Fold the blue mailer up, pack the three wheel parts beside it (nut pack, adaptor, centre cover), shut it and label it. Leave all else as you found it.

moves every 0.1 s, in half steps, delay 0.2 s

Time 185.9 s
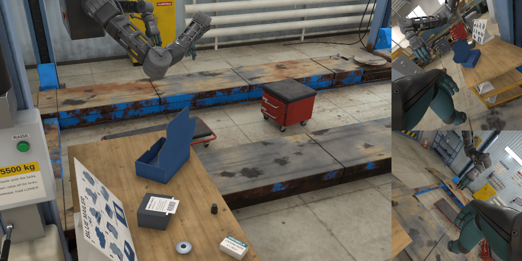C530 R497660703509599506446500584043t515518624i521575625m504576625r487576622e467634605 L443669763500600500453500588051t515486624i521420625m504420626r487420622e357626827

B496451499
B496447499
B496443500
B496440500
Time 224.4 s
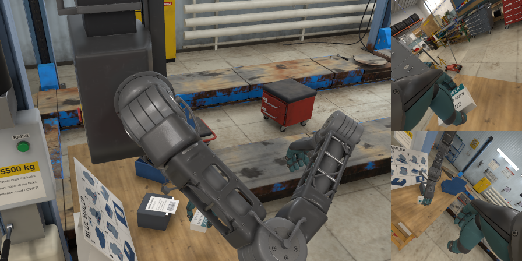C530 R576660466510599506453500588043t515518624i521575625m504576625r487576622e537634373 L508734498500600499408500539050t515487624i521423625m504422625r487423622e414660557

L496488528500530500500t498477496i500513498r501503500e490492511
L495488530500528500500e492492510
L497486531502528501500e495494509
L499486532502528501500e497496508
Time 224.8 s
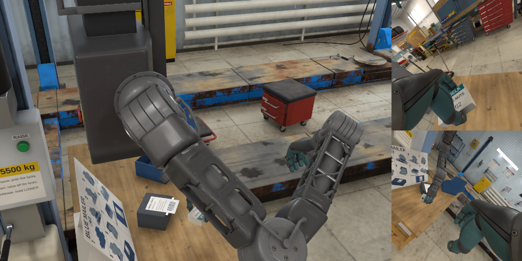C530 R576660466510599506453500588043t515518624i521575625m504576625r487576622e537634373 L507732504500600499419501559050t513487624i521423625m504422626r488422622e412658560

L499486532500526500500e498496506
L498486533500526500500t501477496e499496504
L500484536500526500500e501498503
L501482537500524500500e503500503
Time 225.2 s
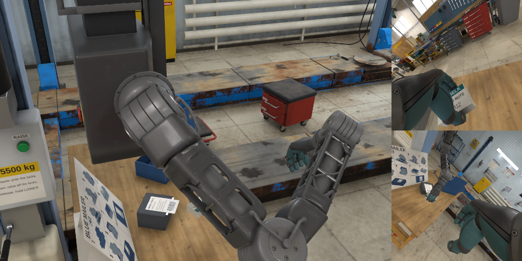C530 R576660466510599506453500588043t515518624i521575625m504576625r487576622e537633373 L506729511500600500433500574050t513487624i521423625m504422626r488422622e411657561

L501482537500524500500e505502504
L503482537502522501500e509502505
L504482536502520501500e511502506
L504482531500518500500e512500509
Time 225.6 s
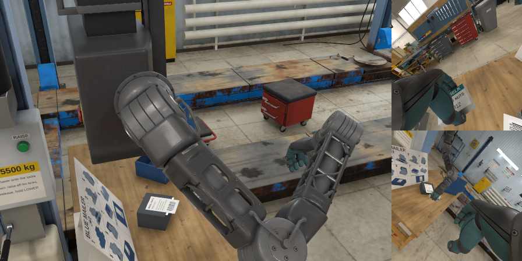C530 R576660466510599506453500588043t515518624i521575625m504576625r487576622e537634373 L507726519500600500447500585050t513487624i521423625m504422626r488422622e412657562

L503484527500516500500t502477496r500504499e512500509
L505486521500512500500e510500508
L502490513499508502500e507500505
hold
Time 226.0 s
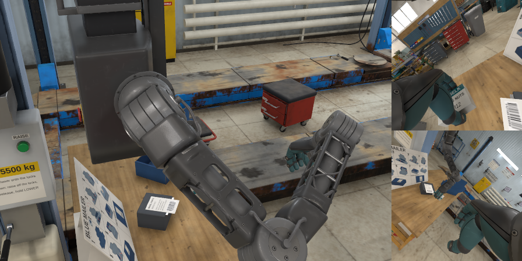C530 R576660466510599506453500588043t515518624i521575625m504576625r487576622e537634373 L507722525500600500458500591050t514487624i521423625m504422626r488422622e414657564

hold
hold
L456508520499502504500
L410518542495506509500
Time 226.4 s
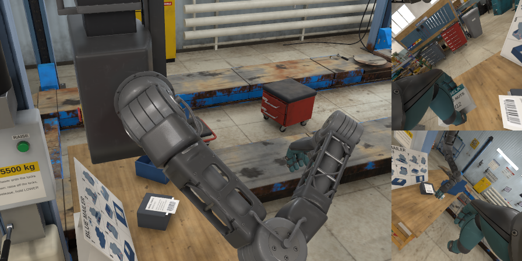C530 R576660466510599506453500588043t515518624i521575625m504576625r487576622e537634373 L507722526500600500459500591050t514487624i521423625m504422626r488422622e414657564

L385522552493506512500
L390520551493504512500e437444526
L391520547494504511500e442444519
L389522547495504509500e448444519
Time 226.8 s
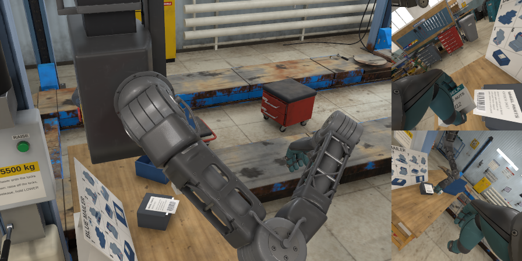C530 R576660466510599506453500588043t515518624i521575625m504576625r487576622e537634373 L486726536492600495463501593050t514487624i521423625m504422626r488422622e401646571

L392522550495504509500e455446518
L395518553495504509500e463450514
L408510571494504511500
L421502588493504512500
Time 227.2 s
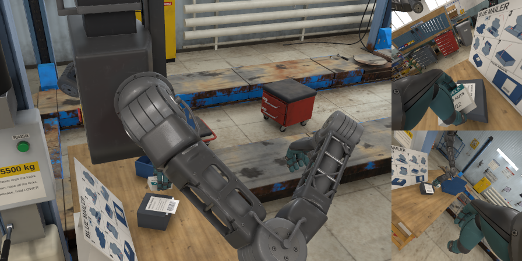C530 R576660466510599506453500588043t515518624i521575625m504576625r487576622e537634373 L462731546486599491465503594050t514487624i521423625m504422626r488422622e391634574

L429498600493500506500
L429498600
L448500600500492500500
L477500602503486499500
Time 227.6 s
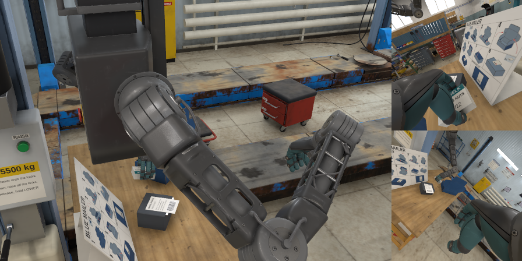C530 R576660466510599506453500588043t515518624i521575625m504576625r487576622e537634373 L445731566481597487466506594050t514487624i521423625m504422626r488422622e388626578

L503498603505482498500
L516498602506480496500
L529500596508478495500
L539502591511478493500
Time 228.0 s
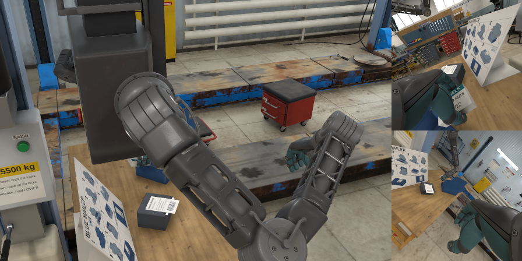C530 R576660466510599506453500588043t515518624i521575625m504576625r487576622e537634373 L443731589485598487454505589050t514487624i521423625m504422626r488422622e390627580

L549504588511476493500
L555504588512476491500
L554504586512476491500t502477496m500508498
L551504587512476491500
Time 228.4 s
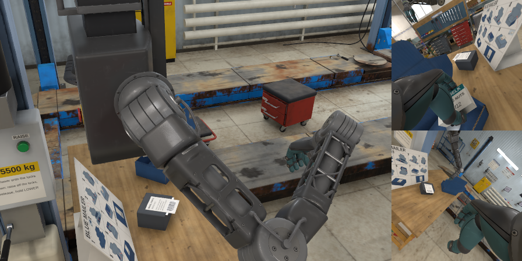C530 R576660466510599506453500588043t515518624i521575625m504576625r487576622e537634373 L454732609493599492439502579050t514487624i521423625m504422626r488422622e398632583

L551504589512476491500e551518519
L549502582512478491500
L530500551508488495500
L509500516504496499500
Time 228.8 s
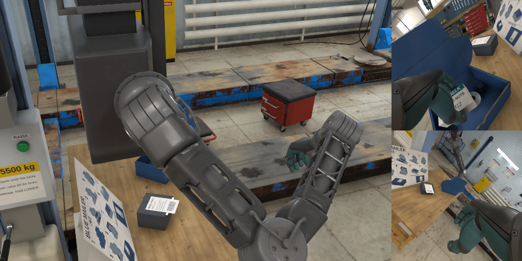C530 R576660466510599506453500588043t515518624i521575625m504576625r487576622e537633373 L465733628500600499426501567050t515487624i521423625m504422625r488423622e409637586

hold
hold
hold
hold
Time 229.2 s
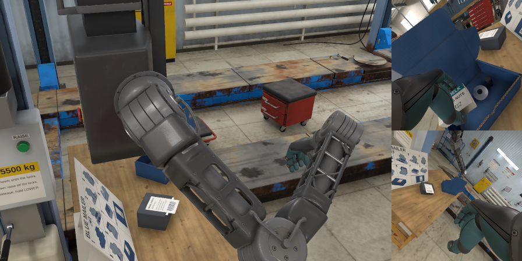C530 R576660466510599506453500588043t515518624i521575625m504576625r487576622e537634373 L466734630500600500425500566050t516487624i521423625m504423625r488423622e410637587

L522532491501482498500
L542566484501468498500
L537588481500476500500
L517590494
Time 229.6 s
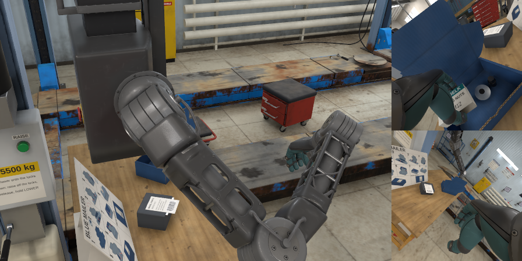C530 R576660466510599506453500588043t515518624i521575625m504576625r487576622e537634373 L471741628501600500417500556050t516487624i521423625m504423625r488423622e413642584

L506576500t500477496m500507498
L503556499t499482498i500510499m500505499r500502500
L500528500t500494500i500503500m500502500r500501500
L499508502t500501500i500499500m500499500r500499500
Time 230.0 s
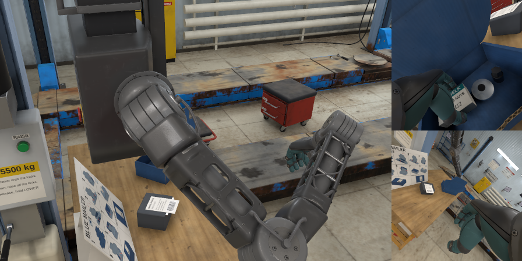C530 R576660466510599506453500588043t515518624i521575625m504576625r487576622e537633373 L473758627501600500415500553050t515487624i521422625m504423625r488423622e431650582

L499500502t500503500i500497500m500497500r500497500
L502498501500500500500t500504500i500495500m500495500r500494500
Lt500510500i500489500m500488500r500488500
L500500500t500508500i500491500m500491500r500490500
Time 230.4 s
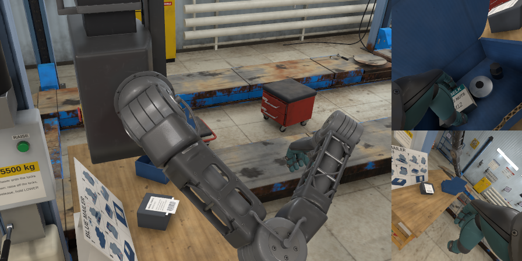C530 R576660466510599506453500588043t515518624i521575625m504576625r487576622e537633373 L473759627500600501415500553056t515491625i521420626m504420626r488420622e433650582

Lt500504500
Lt500499500
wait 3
L499470502
L499440502
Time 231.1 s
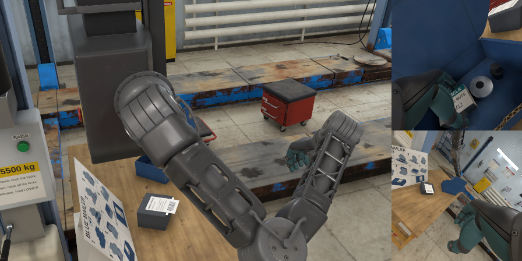C530 R576660466510599506453500588043t515518624i521575625m504576625r487576622e537634373 L473759627500600501415500553071t515496625i521411626m504411626r488410622e433650582

L495420502e405462508
L495408502
L490408505t500499500m500501500r500501500
L485422507t500493500i500503500m500503500
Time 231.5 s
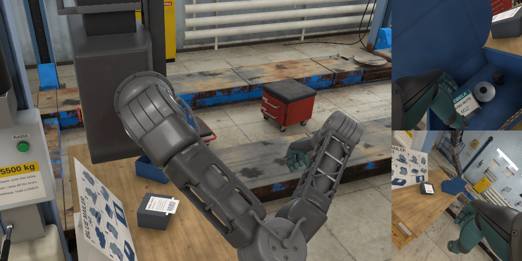C530 R576660466510599506453500588043t515518624i521575625m504576625r487576622e537634373 L473745627500600501415499553070t515496625i521411626m504411626r488410622e413643583

L488440510t500497500i500504500m500504500r500504500
L490456511t500497500r500504500
L492466510t500497500i500504500m500505500r500505500
L493472508i500504500r500504500
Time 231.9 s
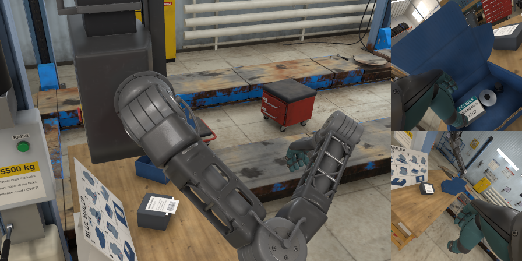C530 R576660466510599506453500588043t515518624i521575625m504576625r487576622e537634373 L470729629500600501415500553063t516492625i521414626m504414626r488412622e404635585

L495476509i500504500m500505500r500505500
L495480507t499497500i500504500r500504500
L497482508t499497500i500505500m500505500r500505500
L496486505t500496500i500505500r500505500
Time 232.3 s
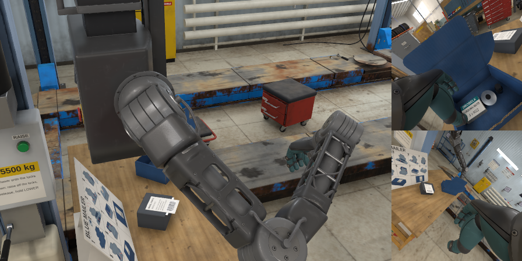C530 R576660466510599506453500588043t515518624i521575625m504576625r487576622e537634373 L468723631500600501415500553056t516489625i521418626m504419626r488418622e402632586

L497490503i500505500m500506500r500505500
L499494502t500496500i500504500r500504500
L499498502t500496500i500503500r500503500
Lt500495500
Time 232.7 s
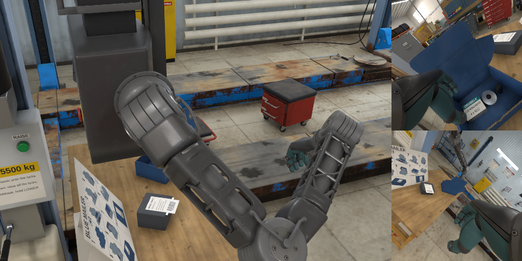C530 R576660466510599506453500588043t515518624i521575625m504576625r487576622e537634373 L468721632500600501415500553046t515486625i521424626m504424626r488423622e401631586

Lt500498499i500502499m500501499
Lt500498500i500501500
hold
Lt500499500i500499500m500499500 B500501500
B500505500
B500510500
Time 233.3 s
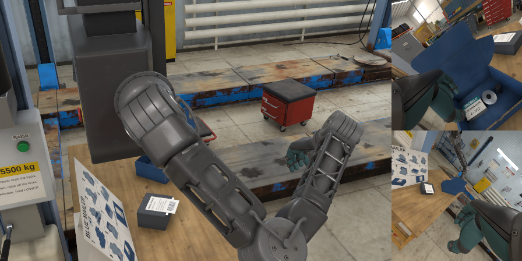C530 R576660466510599506453500588043t515518624i521575625m504576625r487576622e537634373 L467721632500600501415500553039t515481625i521427626m504427625r488426622e401631586

B500515500
B500520500
B500525500
B500530500
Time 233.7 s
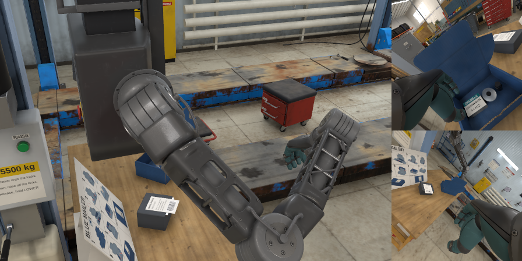C530 R574660470510599506453500588043t515518624i521575625m504576625r487576622e535634379 L466721637500600501415500553039t515480624i521426625m504426625r488426622e399631592

B500534500
B500539500
B500543500
L499498502 B500547500
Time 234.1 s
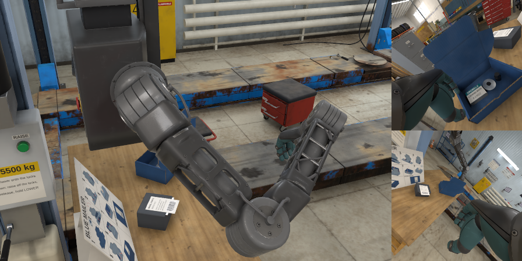C530 R570660483510599506453500588043t515518624i521575625m504576625r487576622e530634393 L462721650500600501415500553039t515480624i521426625m504426625r488426622e394631606

B500551500
B500555500
B500558500
B500561500
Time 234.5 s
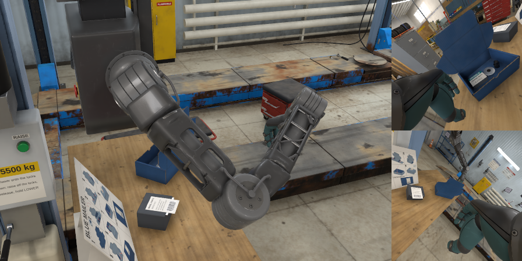C530 R563660503510599506453500588043t515518624i521575625m504576625r487576622e523634414 L455721670500600501415500553039t515480624i521426625m504426625r488426622e387631627

B500564500
B500567500
B499569500
B499570500
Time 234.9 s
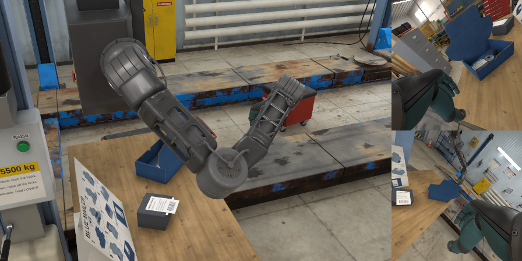C530 R554660529510599506453500588043t515518624i521575625m504576625r487576622e514634440 L446720696500600501415500553039t515480624i521426625m504426625r488426622e378631653

B500571500
B500573500
B500574501
B500574501
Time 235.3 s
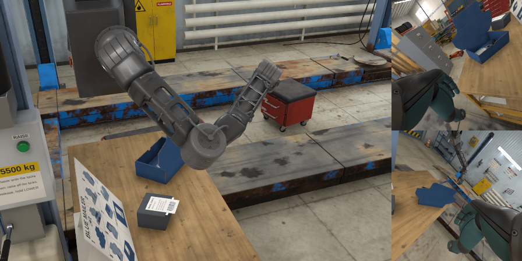C530 R544660559510599506453500588043t515518624i521575625m504576625r487576622e504634470 L436720725500600501415500553039t515480624i521426625m504426625r488426622e368631683

B500574500
B500574500
B500573500
B500572500
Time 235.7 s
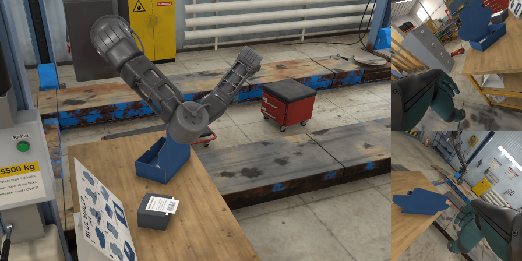C530 R533660590510599506452500588043t515518624i521575625m504576625r487576622e493634501 L425720756500600500415500553039t515480624i521426625m504426625r488426622e357631714

B500571500
B500570500
B500567500
B500565500
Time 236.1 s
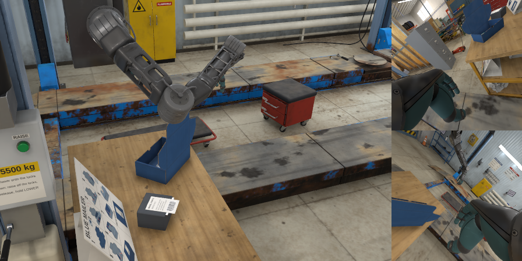C530 R523660620510599506452500588043t515518624i521575625m504576625r487576622e483634530 L414720786500600501415500553039t515480624i521426625m504426625r488426622e347631743

B500562500
B500559500
B500556500
B499553500
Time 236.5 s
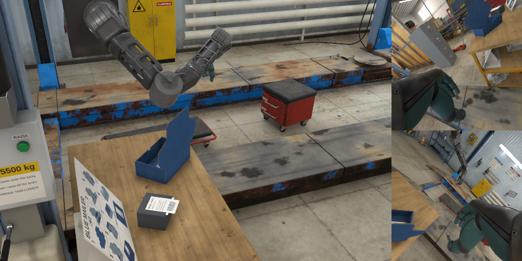C530 R514660646510599506452500588043t515518624i521575625m504576625r487576622e474634556 L405720813500600501415500553039t515480624i521426625m504426625r488426622e338631769

B499549500
B501544500
B501540500
B499536500
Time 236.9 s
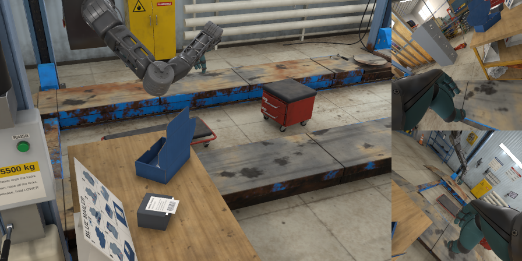C530 R506660668510599506452500588043t515518624i521575625m504576625r487576622e467634577 L397720834500600501415500553039t515480624i521426625m504426625r488426622e331631790

B499532500
B500527500
B500522500
B500516500
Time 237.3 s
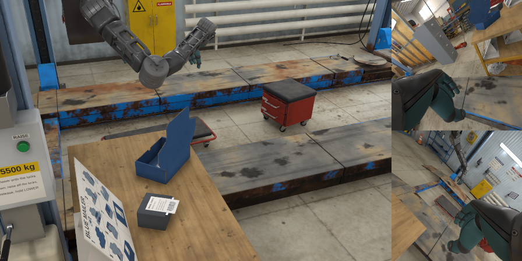C530 R501660682510599506452500588043t515518624i521575625m504576625r487576622e462634590 L393720848500600501415500553039t515480624i521426625m504426625r488426622e326631803

B500511500
B500507500
B500503498
B500504492
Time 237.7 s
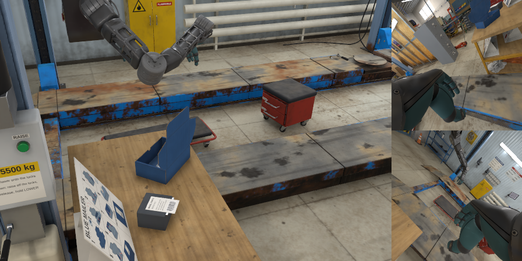C530 R499660688510599506452500588043t515518624i521575625m504576625r487576622e460634595 L391720854500600501415500553039t515480624i521426625m504426625r488426622e324631808

B500509481
B500515469
B500520458
B499524448
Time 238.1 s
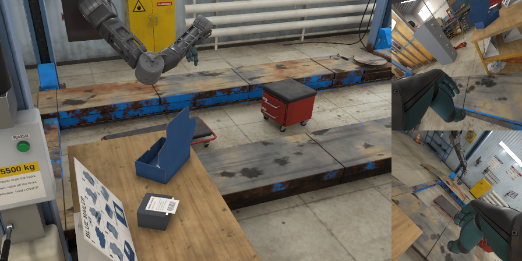C530 R498660686510599505456500590043t515518624i521575625m504576625r487576622e454634594 L396721856500600500418500557039t515480624i521426625m504426625r488426622e329631814

B497528440
B496530433
B494532428
B492533424
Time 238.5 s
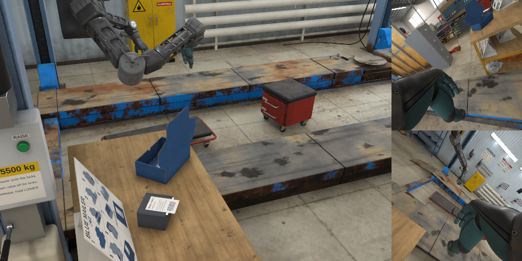C530 R492660676511599504471500596043t515518624i521575625m504576625r487576622e431634593 L419721861500600500428500569039t515480624i521426625m504426625r488426622e348631832

B491532422
B489531423
B487528425
B487525428
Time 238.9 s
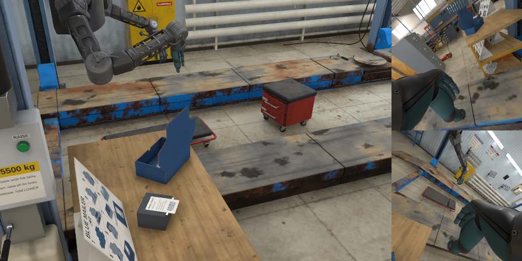C530 R478660663512599501494499600043t515518624i521575625m504576625r487576622e398634596 L450720860500600500446500584039t515480624i521426625m504426625r488426622e373631848

B488522433
B488519440
B489515449
B491511459
